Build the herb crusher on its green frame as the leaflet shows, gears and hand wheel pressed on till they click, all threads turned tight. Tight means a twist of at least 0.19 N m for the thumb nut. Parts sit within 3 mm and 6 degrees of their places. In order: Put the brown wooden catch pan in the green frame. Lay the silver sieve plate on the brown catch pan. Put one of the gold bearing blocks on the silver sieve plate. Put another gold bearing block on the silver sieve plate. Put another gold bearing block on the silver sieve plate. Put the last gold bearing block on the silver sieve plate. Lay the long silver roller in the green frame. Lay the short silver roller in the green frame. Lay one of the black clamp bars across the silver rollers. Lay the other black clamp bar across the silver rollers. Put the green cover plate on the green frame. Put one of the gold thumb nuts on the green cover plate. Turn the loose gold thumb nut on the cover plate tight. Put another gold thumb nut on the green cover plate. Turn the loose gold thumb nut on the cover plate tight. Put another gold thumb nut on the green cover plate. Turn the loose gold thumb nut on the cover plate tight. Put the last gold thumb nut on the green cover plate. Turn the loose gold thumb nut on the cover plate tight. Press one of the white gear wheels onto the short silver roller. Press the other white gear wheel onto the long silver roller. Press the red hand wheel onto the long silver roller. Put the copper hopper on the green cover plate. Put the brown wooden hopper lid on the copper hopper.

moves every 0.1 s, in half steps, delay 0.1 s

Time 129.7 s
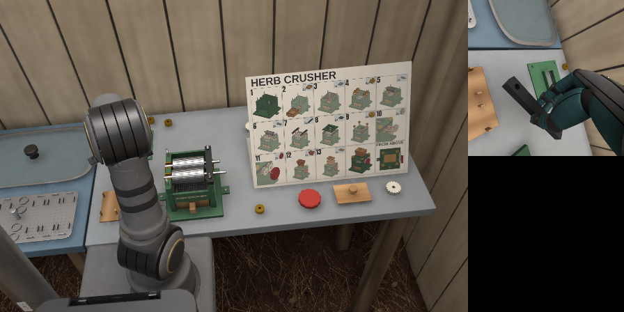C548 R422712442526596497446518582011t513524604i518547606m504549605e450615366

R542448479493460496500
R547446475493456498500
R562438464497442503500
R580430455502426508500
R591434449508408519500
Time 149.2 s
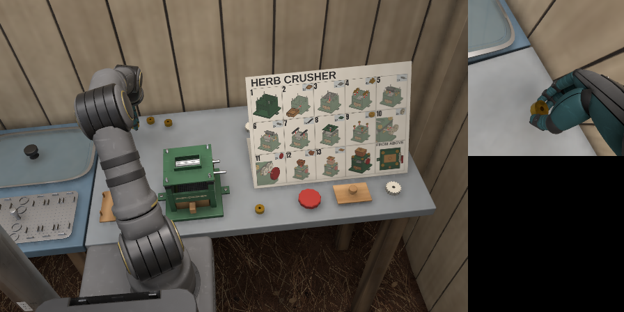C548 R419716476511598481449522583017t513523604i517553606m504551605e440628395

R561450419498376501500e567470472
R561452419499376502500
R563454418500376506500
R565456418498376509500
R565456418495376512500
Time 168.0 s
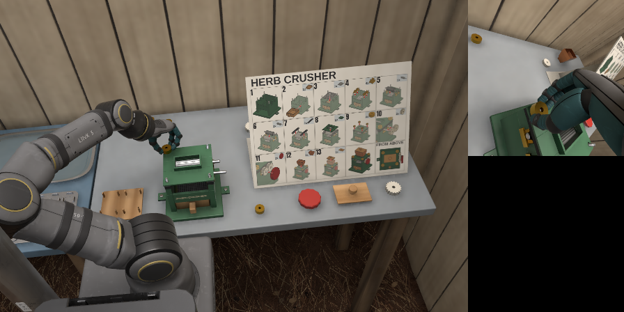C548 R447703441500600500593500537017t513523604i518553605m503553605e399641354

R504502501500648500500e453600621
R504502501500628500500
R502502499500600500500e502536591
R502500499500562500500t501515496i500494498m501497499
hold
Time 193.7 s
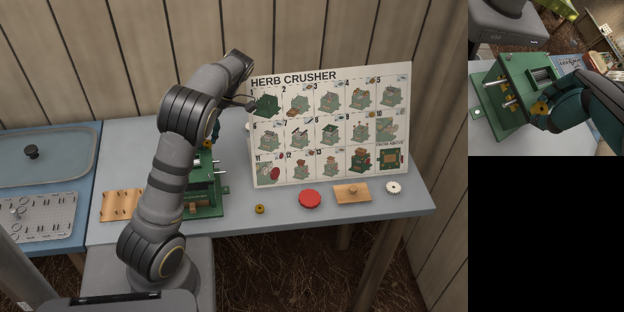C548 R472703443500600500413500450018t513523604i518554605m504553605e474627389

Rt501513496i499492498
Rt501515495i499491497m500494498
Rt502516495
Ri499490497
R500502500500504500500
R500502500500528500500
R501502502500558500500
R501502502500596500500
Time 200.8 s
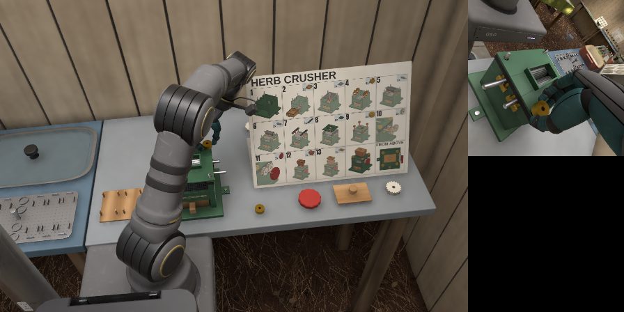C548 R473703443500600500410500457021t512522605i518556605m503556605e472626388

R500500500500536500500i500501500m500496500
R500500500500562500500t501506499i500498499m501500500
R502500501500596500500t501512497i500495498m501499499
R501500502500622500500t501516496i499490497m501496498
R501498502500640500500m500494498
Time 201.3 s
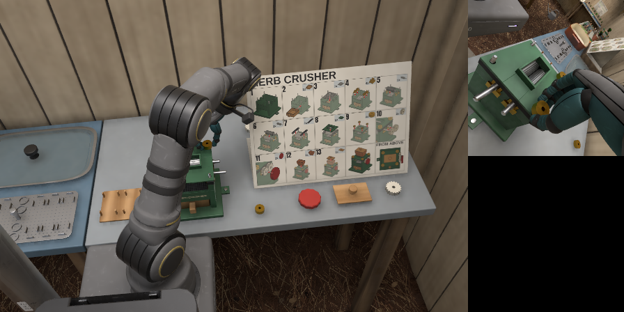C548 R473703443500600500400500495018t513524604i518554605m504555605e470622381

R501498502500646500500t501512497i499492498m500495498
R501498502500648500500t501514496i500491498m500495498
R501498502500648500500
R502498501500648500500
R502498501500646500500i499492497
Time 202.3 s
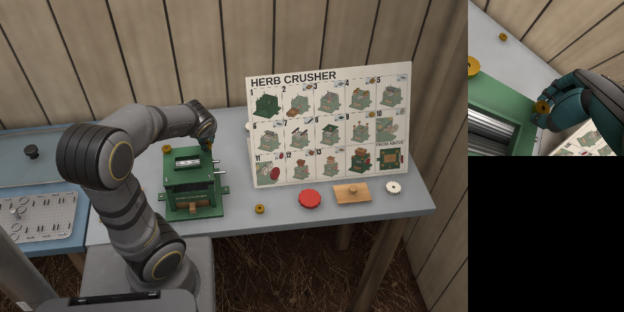C548 R472703443500600500536500593017t513525604i518554605m504555605e438616356

R503498503500610500500
R504502501500622500500
R504502501498636499500
R504502501499646498500
R504502499499650498500
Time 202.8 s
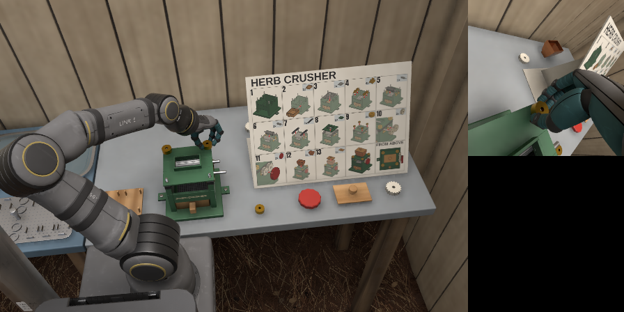C548 R472703443500600500595500533017t513524604i518553605m504554605e404638371

R504502499500650500500
R504502499500644500500
R504500499500626500500
R501500498500598500500
R501500498500560500500
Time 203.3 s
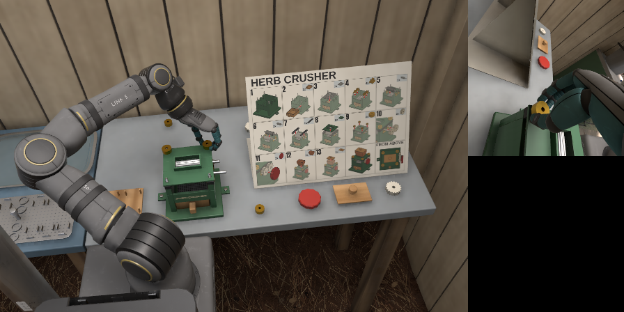C548 R473703443501600500585500447017t513524604i518553605m504554605e404655393

hold
hold
hold
hold
R500498500t501510497i499496499m500497499
R500496500501494502500t500502500i500499500m500499500
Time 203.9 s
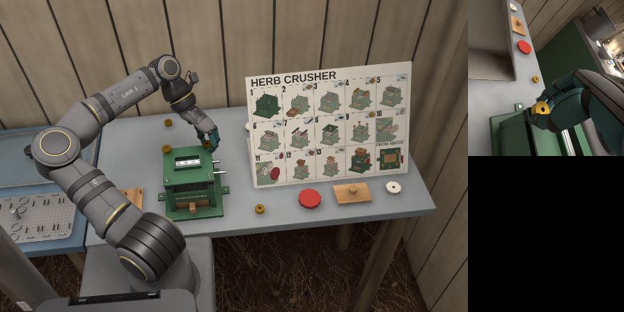C548 R473703443501600500573499432017t513524604i518553604m504553604e405656396

R500496500501472502500t500499500i500501500m500501500
R500498500501442502500t500499500i500501500m500502500
R500498500500402500500t500499500i500502500m500503500
R500498500500372500500t500498500i500503500m500503500
R500496500500352500500t499496499i500505500m500504500
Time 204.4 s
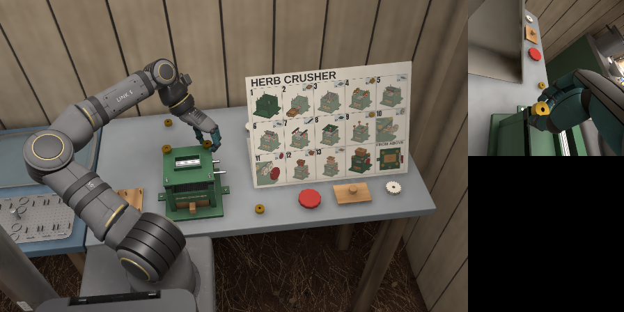C548 R473703443500600500592500460022t514521605i518555605m504556605e401651386

R498496501500346500500t499496499i500505500m500504500
R500496500500344500500t499498500
R500498500502346499500
R499502498502360499500m500501501
R499506498502378499500e680398433
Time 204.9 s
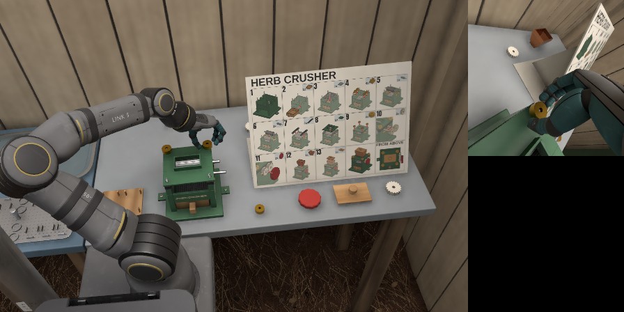C548 R472702443500600500579501562030t513517604i518560605m504560605e418624362

R502508499499392498500
R502508499498400499500i500501501
R504508499498400499500
R504508499498400501500
R502504501500386500500
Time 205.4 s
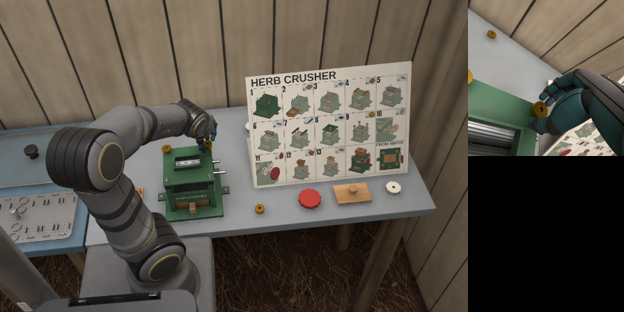C548 R472703443500600499507501600031t513518605i518561606m504561606e447615356

R503500503502368499500
R503498503502352501500
R504498501502346501500
R504498499501344502500e585530594
R504500499501344502500
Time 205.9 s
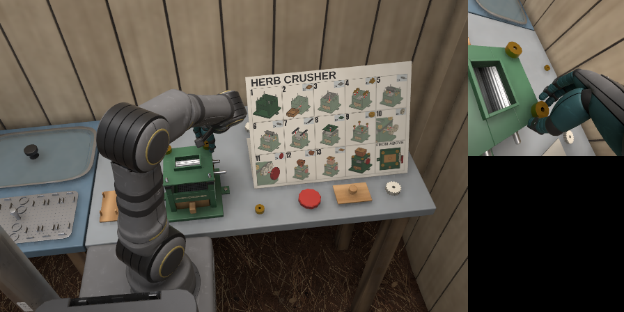C548 R472703443500600500427501568031t513518605i518561606m504561606e462617371

R504500499500344500500
R504500501500346500500
R504498501498362501500
R502498501498386501500
R502498501498424501500
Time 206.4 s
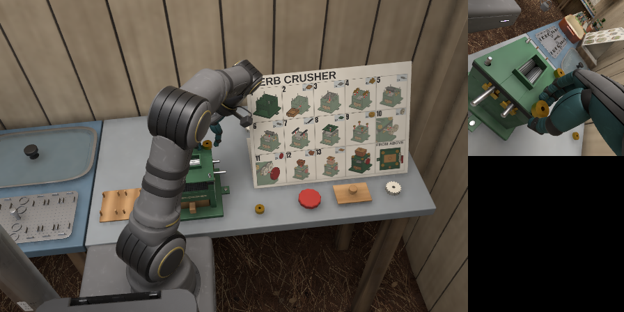C548 R473703443500600500407500463031t513518605i518561606m504561606e473626387

hold
hold
R500500500499496498500
hold
hold
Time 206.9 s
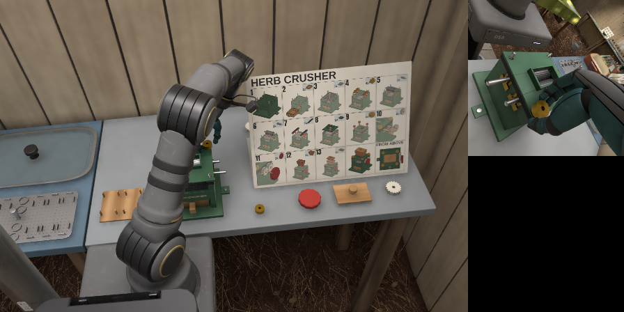C548 R473703443500600500415500447031t513518605i518561606m504561606e473628390

hold
R500500500500504500500t500505500i500494500m500495500
R500500500500506500500t500506500i500493500m500494500
R502500499500508500500i500493500m500494500
R502500499500510500500t500505500i500493500m500494500
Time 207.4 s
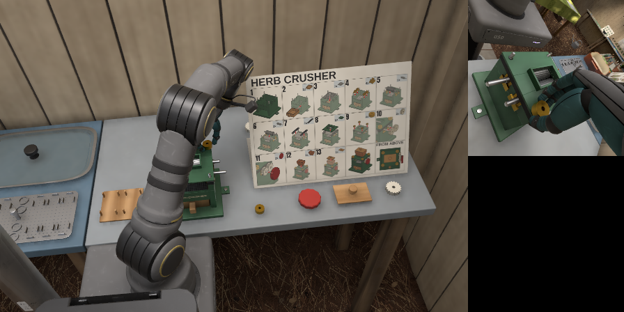C548 R473703443500600499414500449021t513522605i518556606m504556606e473627390

R501500502500512500500t500502500i500498500m500496500
R501500502500516500500t500505499i499494498m500498499
R502500501500536500500t501511497i499491497m500497498
R502500499500562500500t502515495i499488496m500496497
R500500500502598499500
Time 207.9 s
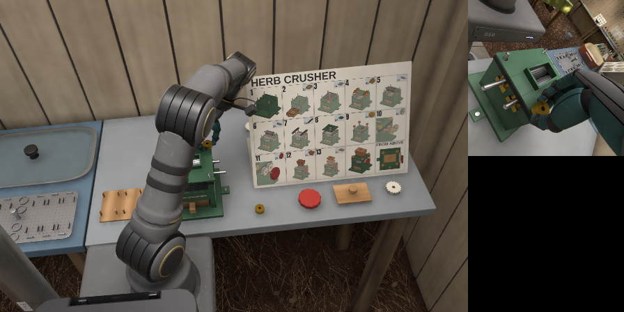C548 R473703443500600499406500466018t512524604i518554606m503554605e473626387

R500500500502624499500m500495498
R501498502502642499500
R501498502500650500500m500496499
R501498502500652500500
R501498502500652500500
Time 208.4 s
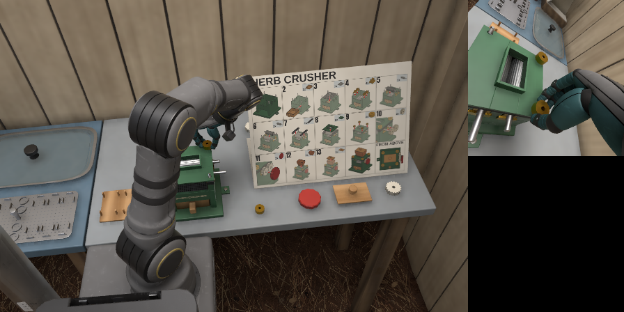C548 R472703443501600499418501557017t513524604i518554606m503553605e463617371

R502500501502652499500
R502500501502648499500
R502498501502634499500
R502498501502618499500e427504459
R502496501502604499500
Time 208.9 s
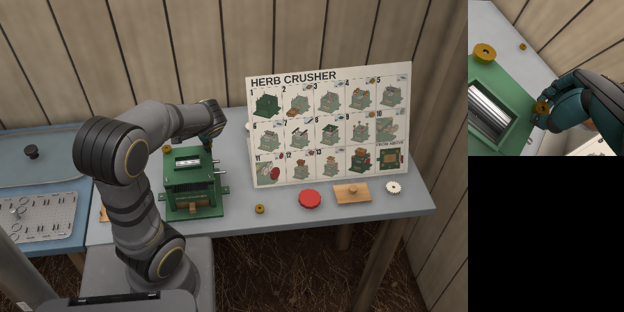C548 R472703443500600499504501600017t513524604i518554606m503553605e448614356

R503496503502600499500
R501496504502602499500
R503496503501606498500e326566546
R502498501499620498500
R502502501498634501500
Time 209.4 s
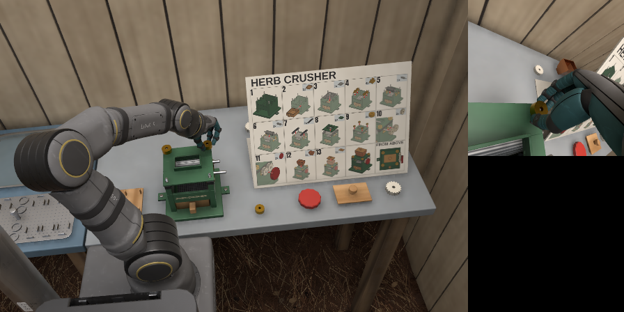C548 R473702443500600500570500571017t513523604i518554606m503552605e419623361

R502504501498646501500
R502502501500652500500
R502502501500654500500
R502502501500650500500m501499500
R502502501500632500500
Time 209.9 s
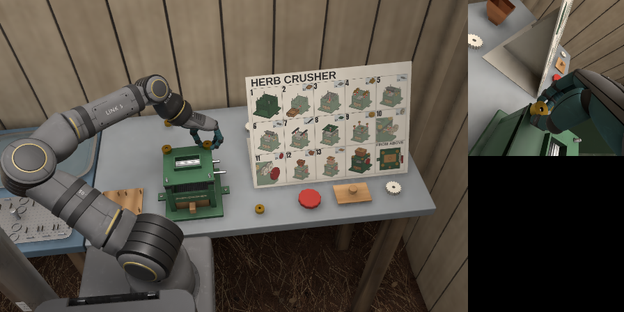C548 R473703443500600500594499465017t511523604i518552605m503552605e401650384

R502500501500608500500
R500500500500568500500
hold
R500500500501512502500
Rt506516496i499492497
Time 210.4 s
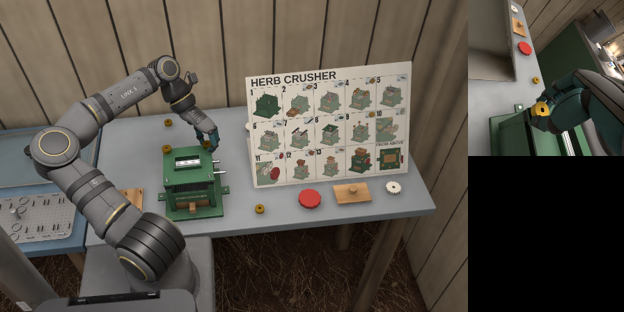C548 R473703443501600499573498432017t510522604i518552605m504552605e405656396

hold
hold
R501498502t502508499i500496499m500499500
R501496502501494502500t499500500i501500500m500501500
R501496502501472502500t499499500i500501500
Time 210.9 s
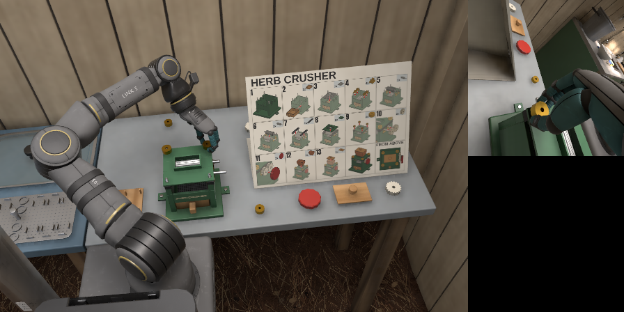C548 R473703443501600499573499432019t511521605i518552605m504552605e406656396

R499496502501442502500t499499500i500502500m500502500
R499496502501402502500t500499500i500502500m500503500
R499496502501372502500t500498500i500503500m500503500e469442392
R498498501501352502500t501496500i500507500m500507500
R498498501500346500500i500506500
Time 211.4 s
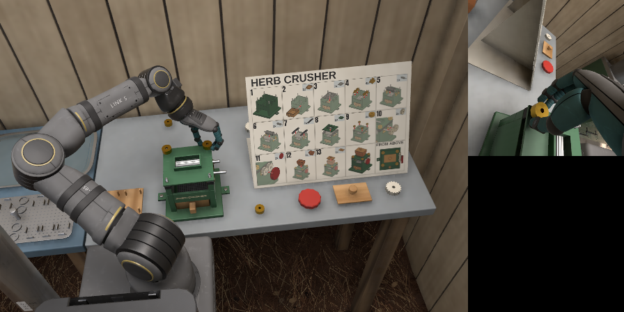C548 R473703443499600500600501490026t511518605i518557605m504557605e401647381

R499498498500344500500t501498500m500504500
R500498500502346499500t501501500
R499502498502362499500
R500506500502380499500t501501500
R502508499499396498500e664434457
